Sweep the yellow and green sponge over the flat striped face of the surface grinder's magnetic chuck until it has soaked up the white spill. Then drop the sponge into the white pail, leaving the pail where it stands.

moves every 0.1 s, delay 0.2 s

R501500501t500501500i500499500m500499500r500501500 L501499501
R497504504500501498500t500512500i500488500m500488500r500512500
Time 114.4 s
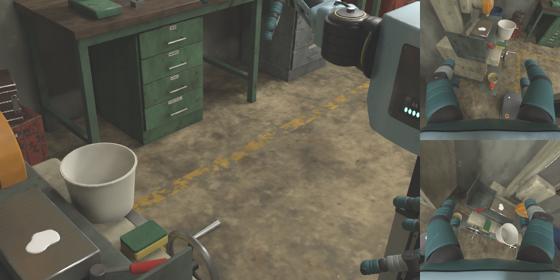C532 R512561457443556439418463543112t519434631i519566631m481566631r481434631e555575551 L557605361427548549554495584112t519566631i519434631m481434631r481566631e656627344

R489511509501503494500t500508503i500488504m500488504r500512504
R478523515502505490500t500504500i500496500m500496500r500504500 L501500500
R469534520502507487500t500502499i500498499m500498499r500502499
R465543522502508487500t500500498i500501498m500501498r500499498
R464548521503508488500t500502499i500499499m500499499r500501499
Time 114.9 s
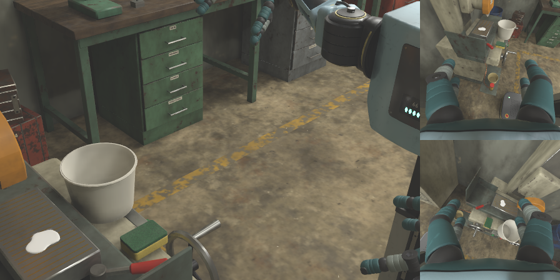C532 R505568461447562443416470546098t519442632i519557633m481557633r481443633e558576552 L557605361427548549554495584112t519566631i519434631m481434631r481566631e656626344

R466552519503507490500t500502500i500499500m500499500r500501500
R469554516503507491500t500512502i500482502m500482502r500518502
R473557514503507491500t500502500i500498500m500498500r500502500
R476559512503507492500t500508501i500488501m500488501r500512501
R480562510503506493500t500496499i500506498m500506498r500494498
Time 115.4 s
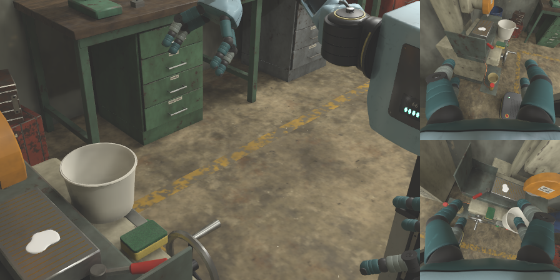C532 R490591469453572450417483553081t519450632i519548633m481548633r481452633e562575553 L557605361427548549554495584112t519566631i519434631m481434631r481566631e656626344

R484563508503506493500
R488564506503506493500
R491564505503506493500e482494496
R493565503503506493500
R493564502502506493500
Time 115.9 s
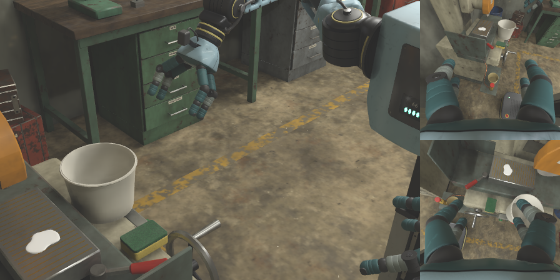C532 R483619472458579457420490560090t519447631i519553631m481553631r481447631e558571551 L557605361427548549554495584112t519566631i519434631m481434631r481566631e656626344

R493565500503507493500
R492565499503507493500
R491565497503507493500e458512487
R490564496503507493500e458520485
R488563494503507493500
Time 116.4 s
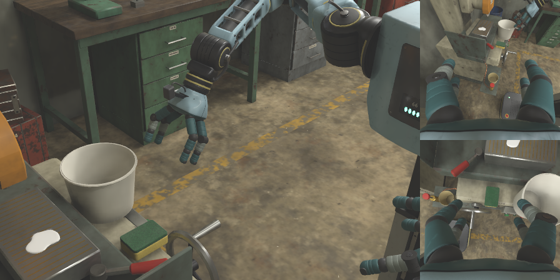C532 R478647472463585463426497567091t519446631i519553631m481553631r481446631e544572548 L557605361427548549554495584112t519566631i519434631m481434631r481566631e656626344

R486562492504507493500
R487556491503505495500
R489548490
R493533492
R497517495
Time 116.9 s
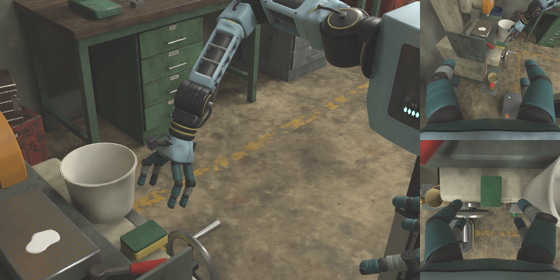C532 R472673469469590470431500573091t519446631i519553631m481553631r481446631e526582539 L557605361427548549554495584112t519566631i519434631m481434631r481566631e656626344

hold
R501500500
hold
Ri500499500m500499500r500501500
R498505498500501500500t500504500i500495500m500495500r500505500
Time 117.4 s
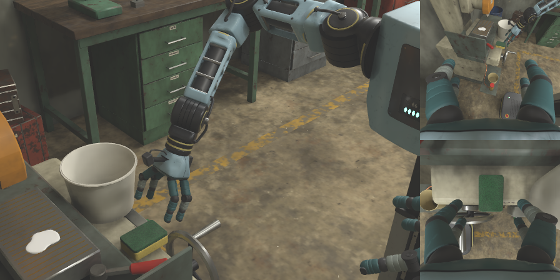C532 R471677468468590470431500573091t519446631i519553631m481553631r481446631e524584536 L557605361427548549554495584112t519566631i519434631m481434631r481566631e656626344

R494513495
R491521492t500504500i500495500m500495500r500505500
R489526489t500504500i500496500m500496500r500504500
R489527489i500494501m500494501r500506501
R490526490t500511500i500482500m500482500r500518500
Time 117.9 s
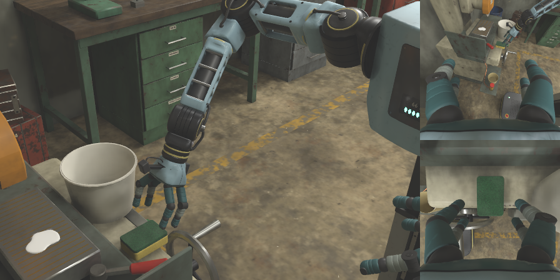C532 R468684465468590470432500573081t519451631i519548631m481548631r481452631e519587532 L557605361427548549554495584112t519566631i519434631m481434631r481566631e656626344

R492523493t500503500i500494500m500494500r500506500
R494519494t500499499i500503499m500503499r500497499
R496513496m500509499r500491499
R498507497t500497500i500507500m500508500r500492500
Rm500504500r500496500
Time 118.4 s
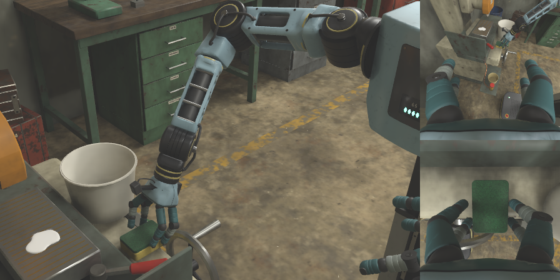C532 R464694462468590470432500573072t519454631i519543631m481543631r481457631e514593525 L557605361427548549554495584112t519566631i519434631m481434631r481566631e656626344

Rm500501500r500499500
hold
hold
hold
hold
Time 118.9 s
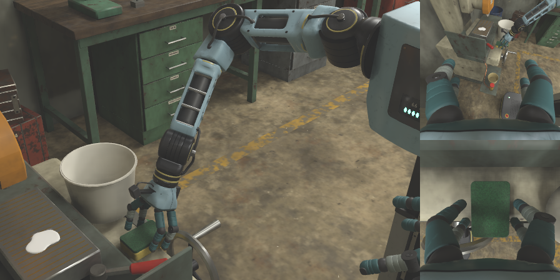C532 R464694461468590470432500573077t519453631i519547631m481546631r481453631e514594525 L557605361427548549554495584112t519566631i519434631m481434631r481566631e656626344

R502499501
hold
hold
hold
Rt500501500i500499500m500499500r500502500
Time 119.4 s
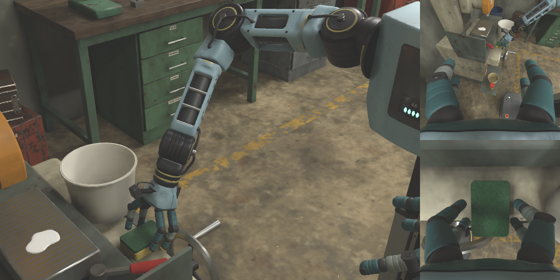C532 R464694462468590470432500573077t519453631i519547631m481546631r481454631e514593525 L557605361427548549554495584112t519566631i519434631m481434631r481566631e656626344

R501499500t500511500i500490500m500490500r500505500
Rm500495500r500505500
Rt500504500i500496500m500495500r500505500
Rt500503500i500496500m500495500r500505500
Rr500505500
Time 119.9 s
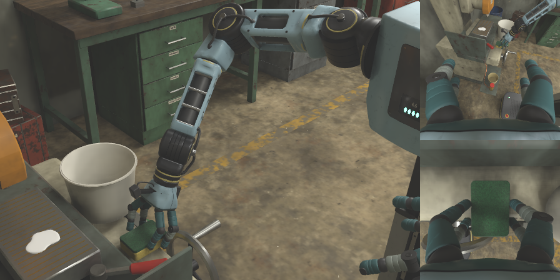C532 R464694462468590470432500573061t519462631i519539631m481541631r481458631e514593525 L557605361427548549554495584112t519566631i519434631m481434631r481566631e656626344

Rt500501500i500498500m500498500r500502500
Rt500511498i500483497m500483498r500518498
Rt500520496i500470493m500470494r500530494
R501491500t500521495i500469492m500469492r500531493
R501480499t500514497i500480495m500479495r500521495
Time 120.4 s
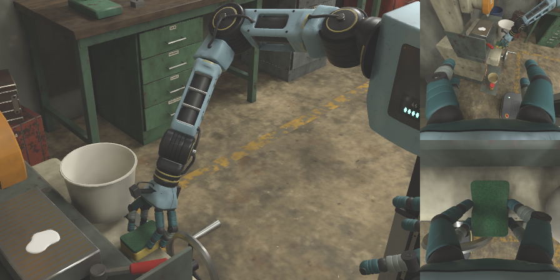C532 R464694462468590470432500573042t519470630i519529630m481531631r481469631e514593525 L557605361427548549554495584112t519566631i519434631m481434631r481566631e656626344

R500464499t500508499i500490498m500487497r500513497
R500451498t500504501i500497500m500493499r500508499
R496442497t500502501i500499501m500495500r500505500
R493440496t500501501i500500501m500496500r500504500
R484442495i500500501m500496500r500504500
